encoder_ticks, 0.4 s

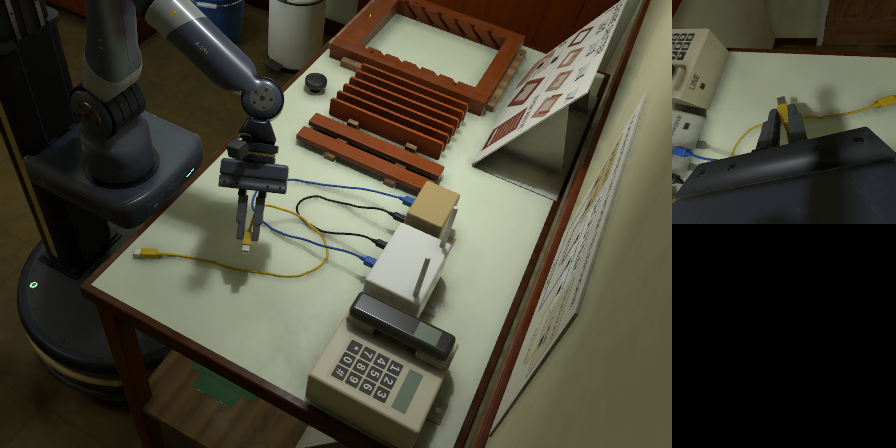R joints 1 18 100 -52 53 93, 487 -151 91, 28 -64 -72, -91 -41 1, 14. Torso joints 324. Base. Camera 864 -737 923, -23 62 -75, 88 46 10
2064,2249,3188,1458,2656,3107,14,324,0,0,2048

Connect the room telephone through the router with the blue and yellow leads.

2096,2245,3185,1471,2497,2926,0,324,0,0,2048
